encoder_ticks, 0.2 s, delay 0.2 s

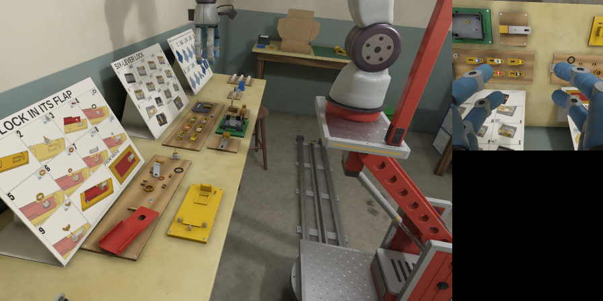R joints -2 19 113 0 53 -92, 656 14 327, -9 -1 -100, -6 100 0, 67, tips 18 -46 147, 18 38 147, -18 38 147, -18 -38 147. Torso joints 549. Base. Camera 440 942 539, 12 -86 -49, -98 -19 8
2027,2266,3328,2046,2654,1007,67,18,-46,147,18,38,147,-18,38,147,-18,-38,147,549,0,0,2048

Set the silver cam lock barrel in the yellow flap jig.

2000,2291,3274,2046,2709,1012,42,18,-31,147,18,26,147,-18,26,147,-18,-26,147,549,0,0,2048
